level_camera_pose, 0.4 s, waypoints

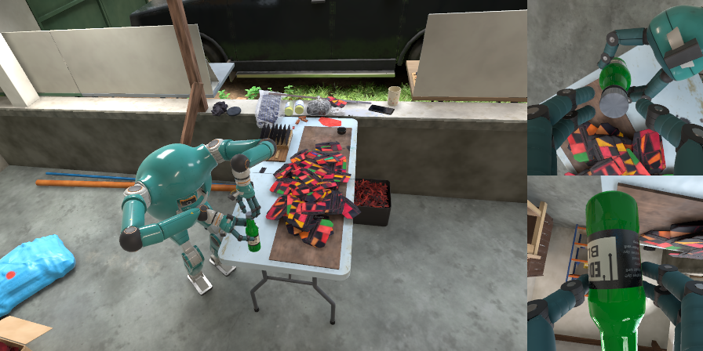R -178 1155 944, 88 42 -23, 15 20 97, 47, tips 0 -31 145, 12 34 146, -12 31 146. L -179 1051 970, 2 98 -22, -69 17 70, 43, tips 0 31 145, 12 -30 146, -12 -29 146. Base. Camera 1312, -7 66 75, 99 11 0
R456789486588542477515520597047t500500500i500500500m500500500 L455763493502598478431517570043t500500500i500500500m500500500 B500500500

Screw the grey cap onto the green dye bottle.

R456789486588542477516520597031t500532488i500472492m500475492 L455761493502598478431517570059t500508500i500491500m500491500
